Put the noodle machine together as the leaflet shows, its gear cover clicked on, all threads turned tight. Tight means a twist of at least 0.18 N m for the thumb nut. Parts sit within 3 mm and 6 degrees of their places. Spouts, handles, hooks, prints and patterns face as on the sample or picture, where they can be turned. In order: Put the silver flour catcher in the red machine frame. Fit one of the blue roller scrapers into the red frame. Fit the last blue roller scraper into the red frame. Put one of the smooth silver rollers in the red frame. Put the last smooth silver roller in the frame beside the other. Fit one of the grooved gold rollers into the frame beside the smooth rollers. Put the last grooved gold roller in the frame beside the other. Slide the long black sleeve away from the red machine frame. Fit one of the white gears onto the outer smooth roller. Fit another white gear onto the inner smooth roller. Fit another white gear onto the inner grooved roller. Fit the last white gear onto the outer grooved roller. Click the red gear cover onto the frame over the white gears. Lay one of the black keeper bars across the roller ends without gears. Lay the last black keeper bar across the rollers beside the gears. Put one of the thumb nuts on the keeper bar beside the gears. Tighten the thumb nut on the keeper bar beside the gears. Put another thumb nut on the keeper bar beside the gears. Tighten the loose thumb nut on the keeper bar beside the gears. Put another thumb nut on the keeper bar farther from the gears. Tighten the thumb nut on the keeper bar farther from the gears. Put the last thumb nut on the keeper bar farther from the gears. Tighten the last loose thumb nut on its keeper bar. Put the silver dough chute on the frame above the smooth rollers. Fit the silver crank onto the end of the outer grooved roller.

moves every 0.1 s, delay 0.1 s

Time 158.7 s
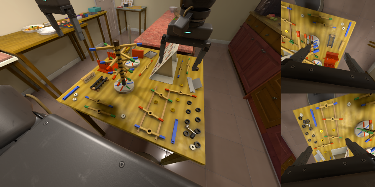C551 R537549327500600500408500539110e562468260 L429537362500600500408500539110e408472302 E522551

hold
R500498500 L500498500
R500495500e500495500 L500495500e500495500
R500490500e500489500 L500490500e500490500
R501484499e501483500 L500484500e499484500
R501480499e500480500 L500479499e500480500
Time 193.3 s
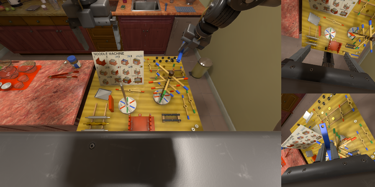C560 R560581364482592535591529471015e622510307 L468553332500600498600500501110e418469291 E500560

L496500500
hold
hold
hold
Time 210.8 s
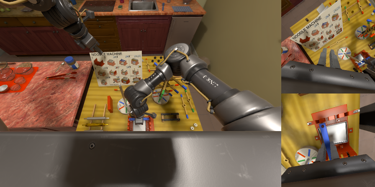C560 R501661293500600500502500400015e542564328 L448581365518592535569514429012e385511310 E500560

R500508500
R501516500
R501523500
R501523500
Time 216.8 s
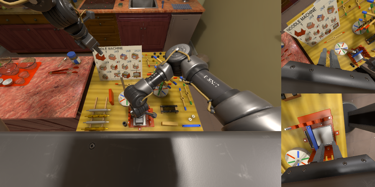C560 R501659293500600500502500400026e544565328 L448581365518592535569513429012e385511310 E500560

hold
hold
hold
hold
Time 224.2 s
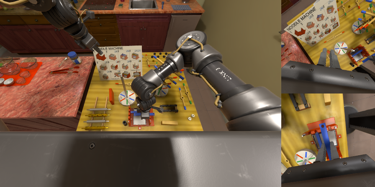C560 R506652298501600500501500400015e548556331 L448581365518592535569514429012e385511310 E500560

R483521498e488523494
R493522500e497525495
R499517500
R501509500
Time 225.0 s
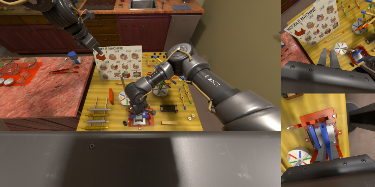C560 R501661298500600500501500400015e545565329 L448581365518592535569514429012e385511310 E500560

R503516500
R503523500
R502523500
R500521500
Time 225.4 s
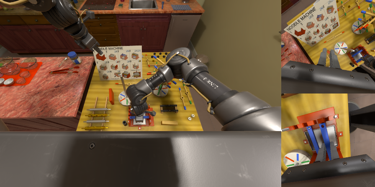C560 R502668298500600500502500400015e546571328 L448581365518592535569514429012e384511310 E500560

R500516500
R500509500
hold
hold
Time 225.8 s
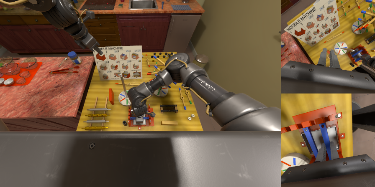C560 R502672298500600500502500400015e546574327 L448581365518592535569514429012e385511310 E500560

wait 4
R499499499
hold
hold
hold
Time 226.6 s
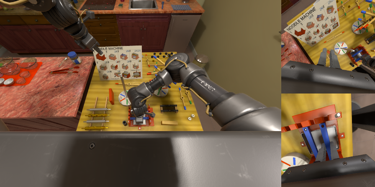C560 R501672297500600500502500400015e546574327 L448581365518592535569514429012e385511310 E500560

R501501500
R501503500
R501505500
R500506500
R500506500
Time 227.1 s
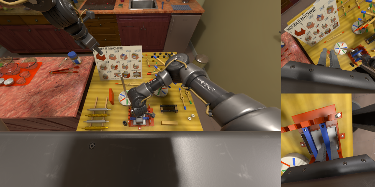C560 R502673298500600500502500400015e546575326 L448581365518592535569514429012e385511310 E500560

R500506500
R500506500
R500505500
hold
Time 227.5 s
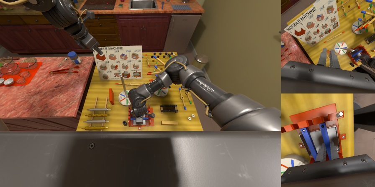C560 R501676298500600500502500400015e546577326 L448581365518592535569514429012e385511310 E500560

hold
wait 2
R500501500500499499511
hold
R500501500500500500500
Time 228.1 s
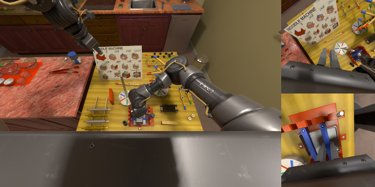C560 R501676298501600500502500400024e546577326 L448581365518592535569514429012e384511310 E500560

hold
R500494500
R501482500
R501471500e497475507
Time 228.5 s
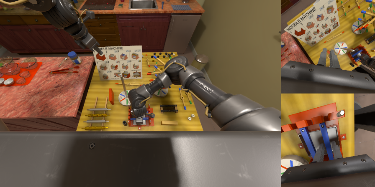C560 R501676298500600500502500400026e546577326 L448581365518592535569514429012e385511310 E500560

R500465499e497473507
R499467499e497474506
R500472499
R501480500
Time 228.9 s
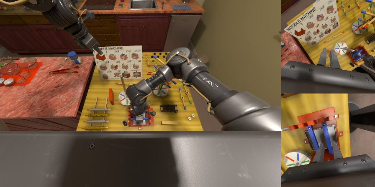C560 R501663298500600500502500400026e545565329 L448581365518592535569514429012e385511310 E500560

R500490500
hold
hold
hold
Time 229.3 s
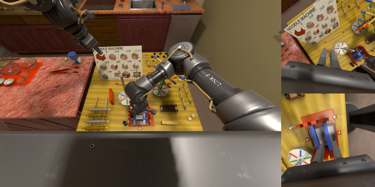C560 R501659298500600500502500400026e545564329 L448581365518592535569514429012e385511310 E500560

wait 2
L496510494498503501524
L492522487496506503500
L486535479493509505500
R500500500 L482543475491511506500
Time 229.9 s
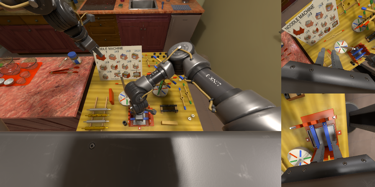C560 R501659298500600500502500400026e545564329 L447585363517593532566513426029e383513310 E500560

L480547472489512506500
L480550470489513505500
L481550470489514505500e492522501
L479551470489514505500e495521502
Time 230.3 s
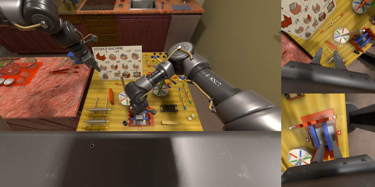C560 R502659297500600500502500400026e545564329 L439605351513598515551506414036e379523310 E500560

L479550470488514504500e495522502
L480549470488513503500
L480550470488513503500
L480550471489514503500
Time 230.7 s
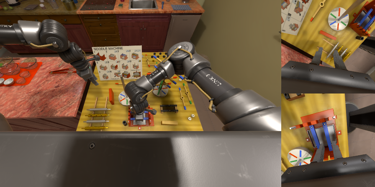C560 R501659298500600500502500400026e545563329 L431624340509600497534494406036e377532311 E500560

L480550471489514502500
L481550472488514501500
L483548474488513501500
L485545477489512501500
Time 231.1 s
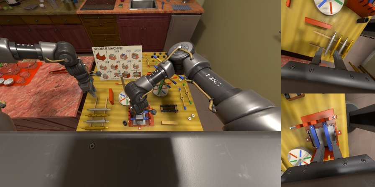C560 R502659298500600500502500400026e545563329 L423644329505598480517480403036e378544313 E500560

L488539481491510500500
L491534485493508500500
L495527490495506500500
L498521493497504500500e506521503
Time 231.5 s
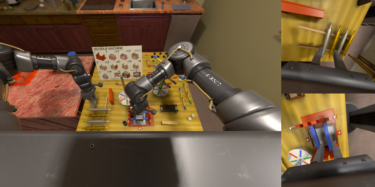C560 R502659297500600500502500400026e545563329 L418659322501595469504469405036e382554316 E500560

L499512497498502500500
L500505498
hold
hold
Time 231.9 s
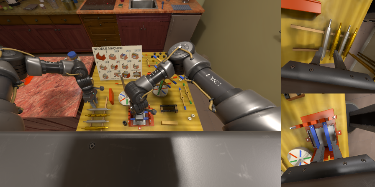C560 R502659297500600500502500400026e545563329 L418663321500594466502466406036e382557316 E500560

hold
L500512498
L500525496
L500534494
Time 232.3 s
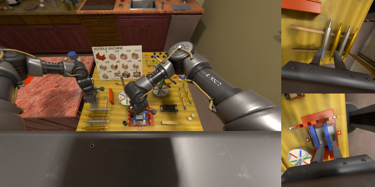C560 R501659298500600500502500400026e545563329 L418667320500594466502466406036e383560316 E500560

L501534495500500499500
L500530495
L500523496
L501513498
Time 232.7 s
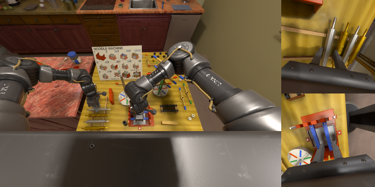C560 R502659297500600500502500400026e545563329 L418679318501594466502466406036e386568316 E500560

L501505499
hold
hold
R505490505501502500500 L500500500500500500464
R510478510502505501500 L500498500
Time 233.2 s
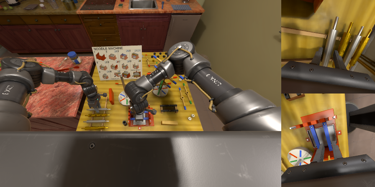C560 R501659298500600500502500400026e545563329 L418680318501594466502466406036e386569316 E500560

R516464516503508502500e520465509 L500488500
R520457519504509503500e522449509 L502475499501500500500
R524452522505511503500e525441506 L508461496502500500500
R524450522505511503500e532446504 L516454492504500500500
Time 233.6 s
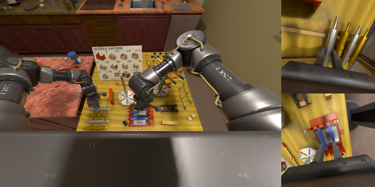C560 R508645304498600505492505400026e554546332 L419675318501594467501467406023e383564315 E500560

R524449522504512504500e538450500 L527455486505500500500
R525450524504511504500 L538462482506500500500
R527452526504511504500 L548471483506500500500
R527453527504511504500 L554477489506500500500
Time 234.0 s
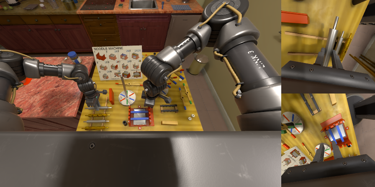C560 R516628312494599511477509403026e566531332 L428660314501596473502473404023e382557315 E500560

R528455530504512504500 L557483495505500500500
R528457532504511504500 L559486499505500500500e550497528
R529460534504511504500 L559489501506500500500e554496527
R531462536505511505500 L559490503506500500500
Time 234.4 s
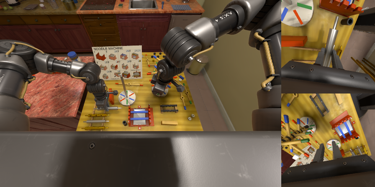C560 R527610323491598517463513408026e585517327 L449653310500598480502480402023e395556324 E500560

R532464539505512505500 L559491503506500500500
R532467540504511505500 L559492505506500500500
R532470542503511505500e542493478 L559494505506500500500
R532472543504511506500e538496478 L559496506506500499500
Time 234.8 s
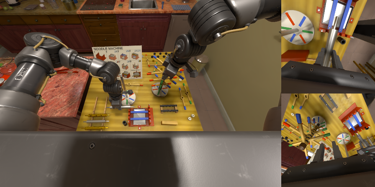C560 R540594339487596525447515417026e608510317 L474650312500599490502490401023e424555333 E500560

R531476542504510506500e532499481 L556500506506500500500
R529479539504509505500e526502485 L550505505506500500500
R526482535503508504500e519502488 L540512504505500500500
R522485530502508504500e514502491 L529518503504500499500
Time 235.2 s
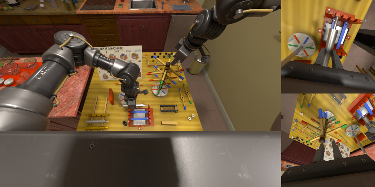C560 R551586353484594531436514424026e617510311 L493650314500600496502496400023e441556334 E500560

R516488524502506503500 L515521502
R510491518502504503500 L505519501
R505495510 L499512500501500500500
hold
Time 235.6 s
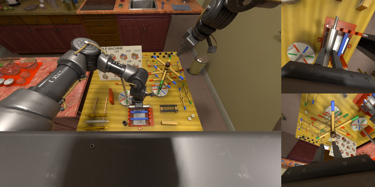C560 R558581364482592534429512430026e622511308 L501658314501600500502499400023e449563332 E500560

L500500499
R501500499500501500500
hold
hold
